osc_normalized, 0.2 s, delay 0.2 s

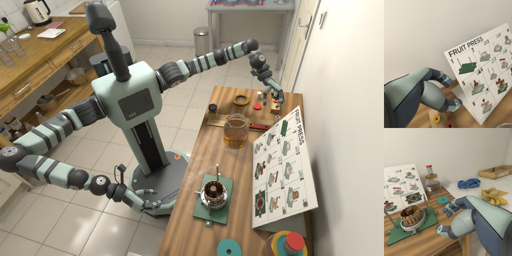R 520 -117 152, 5 82 -56, 100 -7 -1, 30, tips 12 18 104, 20 61 106, 5 61 105, -8 34 55. L 458 500 218, 34 -47 -82, -82 -58 0, 39, tips 13 -13 105, 20 -65 106, 5 -65 106, -8 -34 55. Base. Camera 920 -127 894, -61 29 -74, 53 84 -10

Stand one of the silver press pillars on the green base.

[0.000, 0.000, 0.000, 0.000, 0.000, 0.000, 0.25, 0.000, 0.000, 0.000, 0.000, 0.000, 0.000, 0.000, 0.000, 0.000, 0.000, 0.000, 0.000, 0.097, 0.195, -0.163, -0.052, -0.033, 0.019, 0.02, 0.000, 0.000, 0.000, 0.000, 0.000, 0.000, 0.000, 0.000, 0.000, 0.000, 0.000, 0.000, 0.000, 0.000, 0.000]
